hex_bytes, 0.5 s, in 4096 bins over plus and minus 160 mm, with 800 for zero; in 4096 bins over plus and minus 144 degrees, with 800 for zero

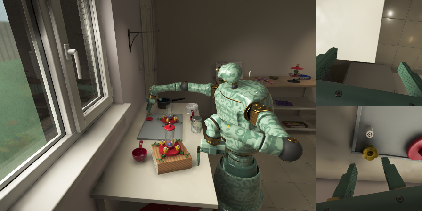R -121 667 1576, -33 94 -12, 32 -1 -95, 45. L 234 591 694, -4 99 -12, 97 0 -26, 110. Base. Camera 1525, -1 37 93, 100 4 0

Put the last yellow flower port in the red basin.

8A783E8E280080080097880080080080080080000F800800800
